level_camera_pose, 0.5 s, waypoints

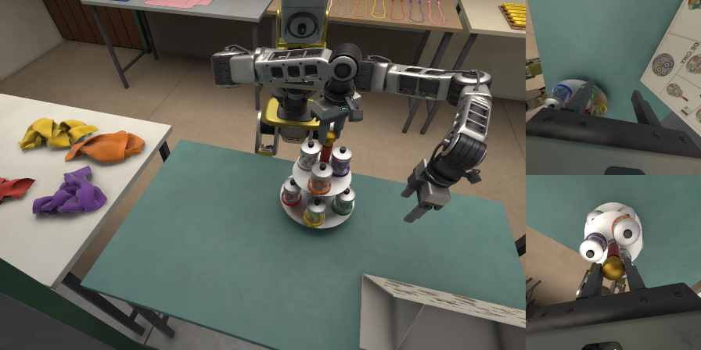R 167 523 578, 0 100 1, -87 0 -49, 37. L 365 630 430, -17 99 4, -21 1 -98, 68. Base. Camera 832, -1 76 65, 100 2 0
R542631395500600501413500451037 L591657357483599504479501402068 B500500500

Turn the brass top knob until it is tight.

R542631394500600501401500486027
